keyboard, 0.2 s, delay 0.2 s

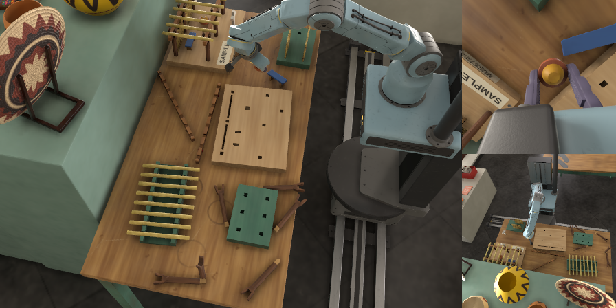R 88 1219 1160, 31 91 29, 67 1 -74, 40. Base. Camera 1294, 0 85 53, 100 0 0

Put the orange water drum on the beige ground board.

> a12 r3 s44 q2 x9
